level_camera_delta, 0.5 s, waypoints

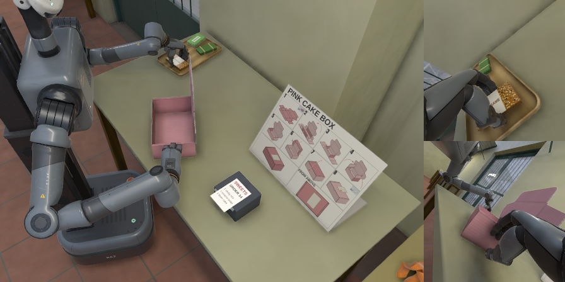R -150 1059 787, 2 79 61, 3 -62 79, 29, tips 17 24 123, 26 70 124, 6 70 125, -15 71 121. L -159 1086 1383, 0 100 0, -76 0 -65, 54, tips 17 -9 124, 27 -80 125, 6 -80 125, -15 -79 121. Base. Camera 1107, 0 77 63, 100 0 0

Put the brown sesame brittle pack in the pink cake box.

R500500500t500500500i500500500m500500500r500500500 L501448499500508500485t500495500i500502500m500501500r500501500 B500500500
